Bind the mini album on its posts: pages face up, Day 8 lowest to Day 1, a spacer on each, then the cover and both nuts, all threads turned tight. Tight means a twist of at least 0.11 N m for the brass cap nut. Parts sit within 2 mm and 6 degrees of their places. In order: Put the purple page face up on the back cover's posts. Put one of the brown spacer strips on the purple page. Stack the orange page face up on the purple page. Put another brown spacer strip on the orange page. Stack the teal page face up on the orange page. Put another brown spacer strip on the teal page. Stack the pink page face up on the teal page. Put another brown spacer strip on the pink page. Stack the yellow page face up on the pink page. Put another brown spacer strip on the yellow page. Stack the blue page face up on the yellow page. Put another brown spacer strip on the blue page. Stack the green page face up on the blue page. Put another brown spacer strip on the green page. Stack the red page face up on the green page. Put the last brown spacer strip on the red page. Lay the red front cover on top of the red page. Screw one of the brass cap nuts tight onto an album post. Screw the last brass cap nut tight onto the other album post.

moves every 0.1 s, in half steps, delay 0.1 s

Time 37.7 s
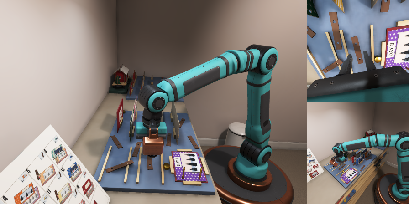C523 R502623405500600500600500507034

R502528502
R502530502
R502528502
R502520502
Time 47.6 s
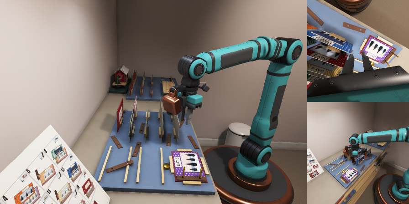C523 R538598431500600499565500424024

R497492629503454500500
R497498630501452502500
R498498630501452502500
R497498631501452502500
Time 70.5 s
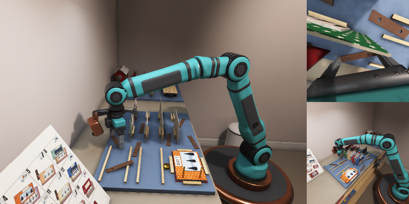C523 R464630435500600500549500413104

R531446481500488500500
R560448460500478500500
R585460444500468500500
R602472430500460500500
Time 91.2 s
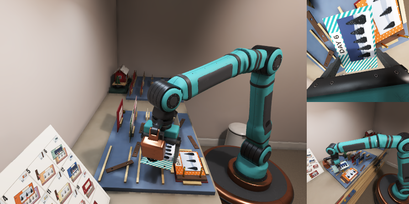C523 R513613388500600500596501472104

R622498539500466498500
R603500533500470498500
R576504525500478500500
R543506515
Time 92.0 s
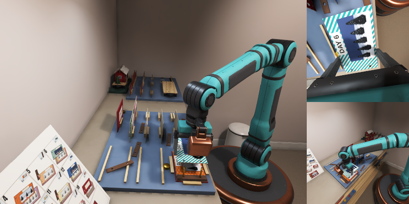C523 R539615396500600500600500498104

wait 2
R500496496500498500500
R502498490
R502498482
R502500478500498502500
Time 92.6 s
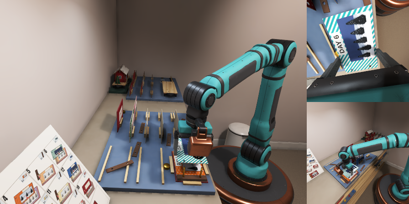C523 R540615395500600500600500498104

R500504482
R502508488
R502512496
R502516500
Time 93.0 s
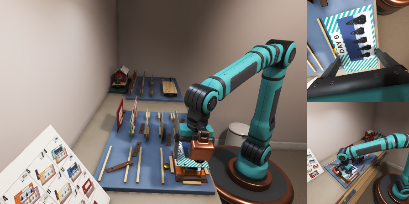C523 R540616392499600501600501499104

R502524502
R502534502
R502542502
R502544502
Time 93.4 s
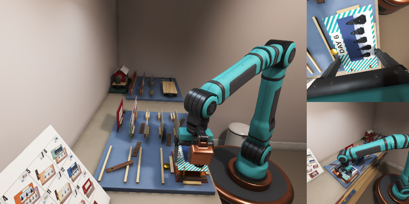C523 R540620391499600500600501499104

R500536500
R502524502
R502512502
hold
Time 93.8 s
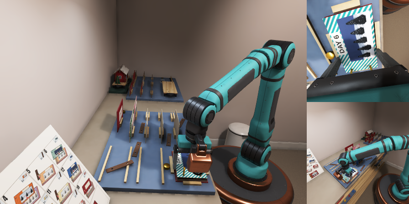C523 R540628391499600500600501499104

hold
R500500502500500500510
hold
hold
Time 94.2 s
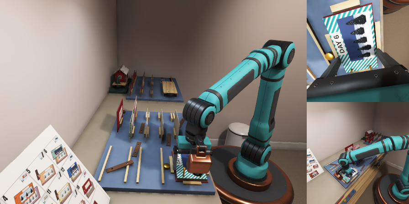C523 R540628391499600500600501499110

R502496502
hold
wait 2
R502490502
R504478502
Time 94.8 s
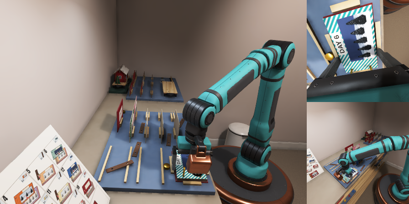C523 R540628391499600500600501499110

R514462510500498500500
R528452520500498500460
R554458538500496500460
R576470554500494500460
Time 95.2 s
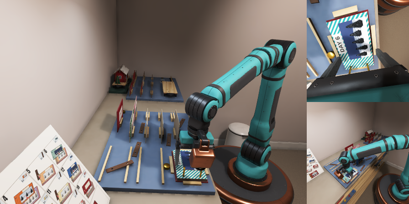C523 R542622393499600500600501500093

R588484570500490500460
R587492581500490500470
R569496594500490500500
R549498606500492500500
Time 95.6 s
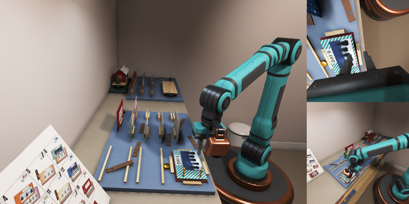C523 R557620405499600500600501506034

R519498615500490498500
R493498618500490498500
R472500614500492498500
R460500608500492500500
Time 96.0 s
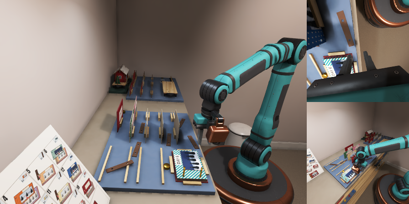C523 R560620425500600500599500512034

R463506586
R474512563502496500500
R485514534
R494510515502498500500
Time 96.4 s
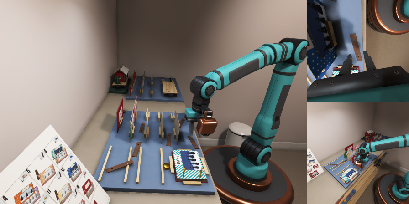C523 R554622439500600499599500515034

hold
R502500502
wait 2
R500504502
R500510502
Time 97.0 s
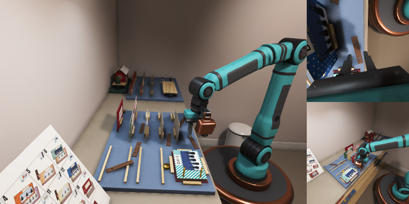C523 R553623440500600500599500515034

R502522502
R502530502
R502532502
R502528502
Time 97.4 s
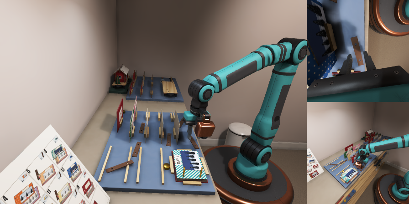C523 R553626440500600500599500515034

R502518502
R502510502
R502504502
hold
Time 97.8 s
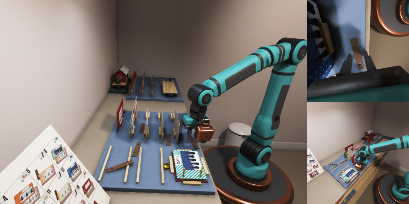C523 R553631440500600500599500515034

hold
R502498502500500500481
hold
hold
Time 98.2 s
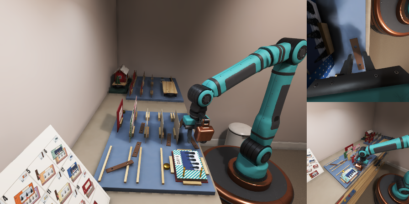C523 R553631440500600500599500515020

hold
hold
R502500502500500500495
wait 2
R502490502
R502480500
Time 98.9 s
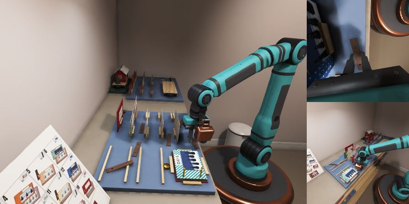C523 R553631440500600500599500515019

R501460496500506500500
R498448488500512500500
R494452475500526500500
R490466465500536500500
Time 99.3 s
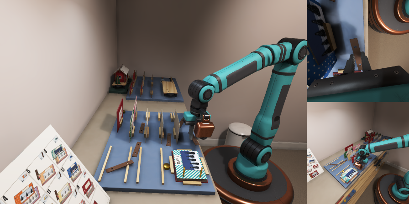C523 R553624439500600500599500511019

R488480457500544500500
R489486452498546500500
R490488450498546502500
R488488451498548502500
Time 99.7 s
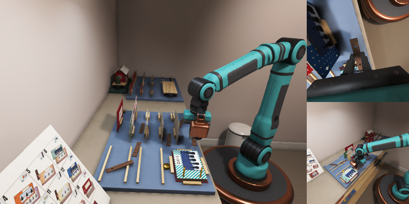C523 R551621431500600500599500485019

R489488451500548500500
R489486451500548500500
R489488451500546500500
R490488452498546501500
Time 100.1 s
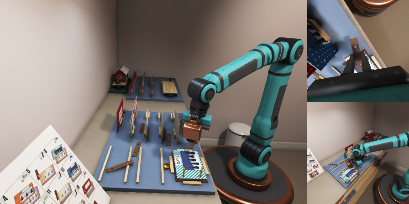C523 R548619422500600501590500456019

R489486454498548501500
R489488453498548501500
R489488451500548500500
R490488451500548500500
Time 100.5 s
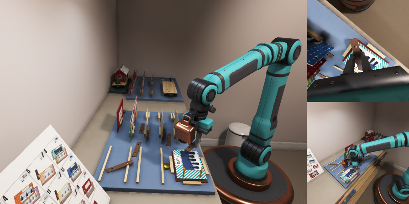C523 R546617413500600500573500432019

R489486452500548500500
R488488453499546502500
R489486452497546500500
R489488450498546499500
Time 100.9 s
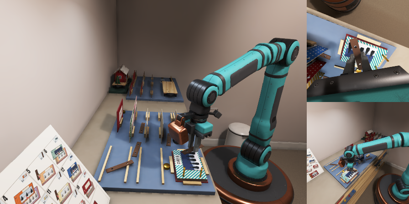C523 R544616404500600500551500414019

R488488450500548500500
R489488451500548500500
R490486452500548500500
R490488456500546500500
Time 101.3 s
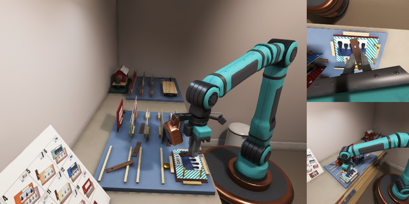C523 R542614395500600500524500403019

R490492461500538500500
R494498471498528500500
R497502482498516500500
R500502494
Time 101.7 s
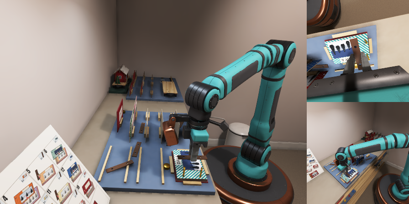C523 R540613388500600500502500400019

R500500500500502502500
hold
hold
R502498502
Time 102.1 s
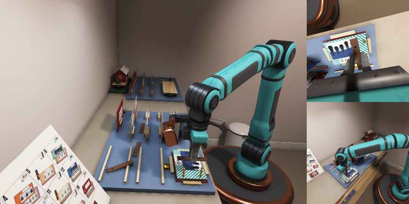C523 R540614388500600500500500400019

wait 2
R502498496
R502498488
R502500476
R502500468
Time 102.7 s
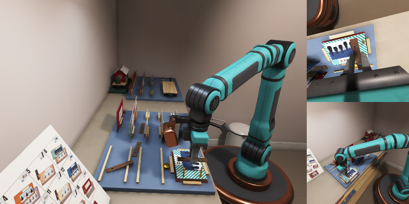C523 R540614386500600500500500400019

R502504468
R502506476
R502510488
R502512496
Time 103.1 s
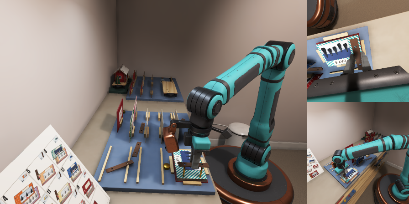C523 R540615381500600500500500400019

R502520500
R500530502
R500542502
R500548502
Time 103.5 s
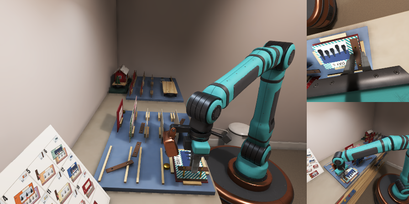C523 R540620381500600500500500400019

R502540502500502500500
R502528502
hold
hold
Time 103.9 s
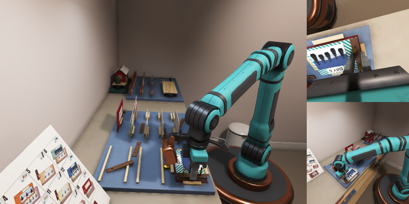C523 R540627381500600500499500400019

hold
R502498502500500500510
R502498502500500500509
hold
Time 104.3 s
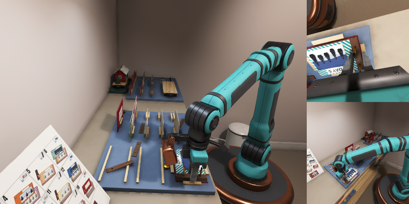C523 R540627381500600500499500400029

hold
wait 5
R502488502
R500476504500498500496
R498452518498494500500
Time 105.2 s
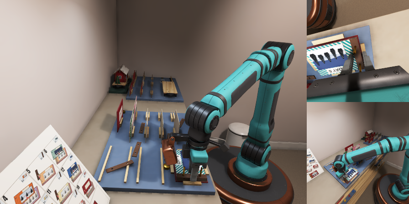C523 R540626381500600500499500400027

R496434538500486500500
R492426570500476500500
R488430596500466500500
R485434615500460500500
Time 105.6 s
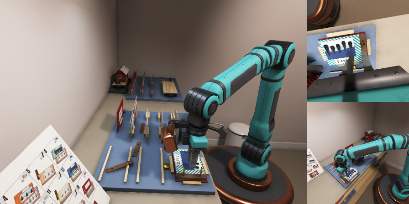C523 R539616388500600500509500400024

R484438621500458500500
R483440623500458500500
R483440624500456500500
R481444624502456501500
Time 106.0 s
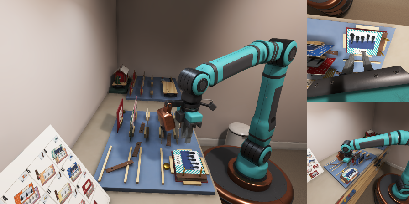C523 R535605409500600499534499406024

R478448625502456501500
R470462623502458501500
R458474623502458501500
R448486624502456501500
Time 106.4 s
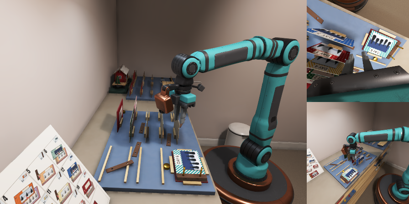C523 R531597431500600499558499418024

R442494624502456501500
R441498623500456500500
R438498622500458500500
R431498619501458502500
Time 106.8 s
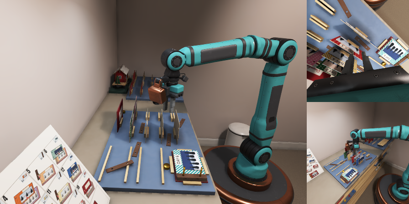C523 R521596452500600499577499437024

R424498614503458500500
R416500607503456501500
R409500602503456501500
R406500598501456502500
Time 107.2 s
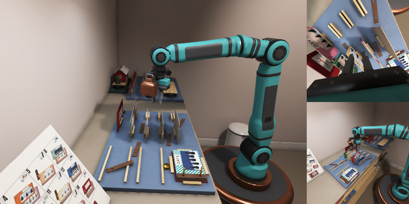C523 R507596471500600499591500459024

R406498597501458502500
R406498597500458500500
R411500594502460499500
R427508577502466500500
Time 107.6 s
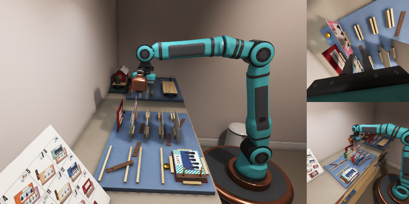C523 R490596488500600499599500484024

R449514557502476502500
R474514530
R491510514500494502500
R498506504
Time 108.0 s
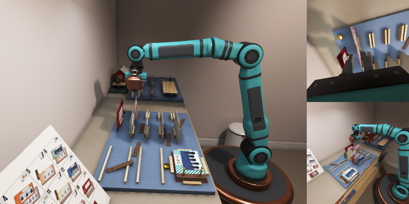C523 R481598497500600500600500498024

R500502502500500500500
hold
R502498500
hold
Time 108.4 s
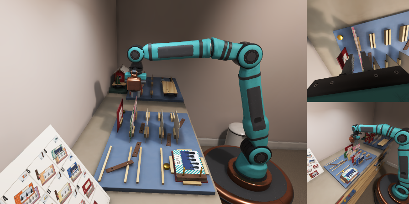C523 R481599498500600500600500498024

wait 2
R502506502
R502516502
R502534502
R502542502
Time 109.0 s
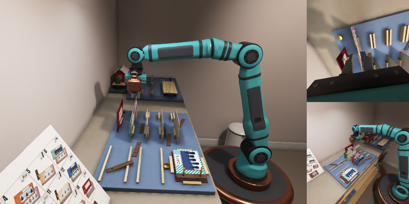C523 R481601498500600500600500498024

R502540502
R502528500
R502512500
hold
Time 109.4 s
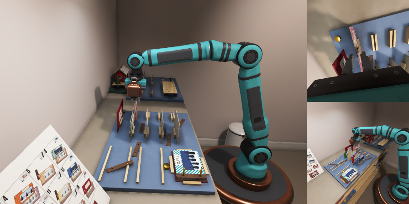C523 R481608498500600500600500498024

hold
R502498502500500500476
hold
hold
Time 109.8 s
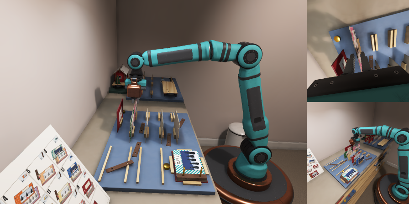C523 R481608498500600500600500498007

hold
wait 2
R502490502
R502478502
R502454502
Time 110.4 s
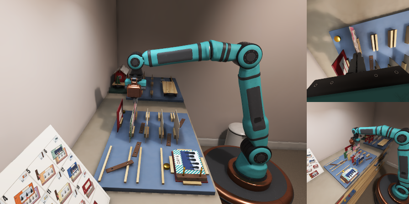C523 R481608498500600500600500498001

R502430500
R502400500
R502382500
R502372500
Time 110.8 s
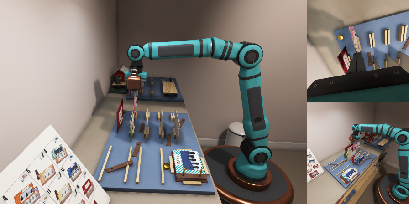C523 R481595498500600500600500498001

R500374496500502500500
R496394474500506500500
R489420448500514500500
R479454415500522500500
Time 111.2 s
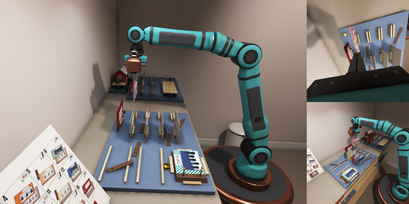C523 R480574495500600500600500496001

R474478389500528500500
R471494374500530500500
R470498371500532500500
R470496371498532500500
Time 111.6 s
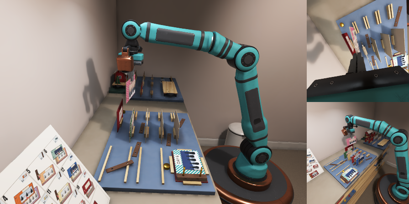C523 R476571476500600501598500480001

R470498371498532500500
R469498372498532499500
R469498373497532497500
R470498376491530493500
